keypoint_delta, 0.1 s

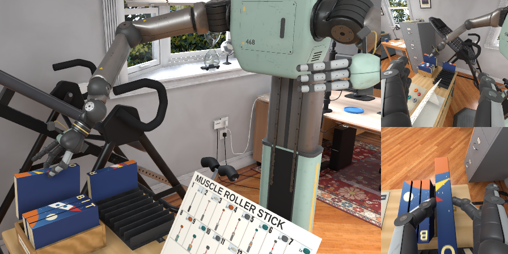R -442 507 1053, -56 71 -43, -62 -1 78, 23, tips 0 -21 144, 23 84 143, 0 19 146, -23 77 145. L 285 167 867, -87 16 47, 48 5 88, 126, tips 0 76 145, 23 -74 147, 0 -74 147, -23 -74 147. Base. Camera 1485, 0 33 95, 100 0 0

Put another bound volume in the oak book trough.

R501501500490500512508500489t500530485i500505497m500456472r500500500 L500500500500500500500500500 B500500500
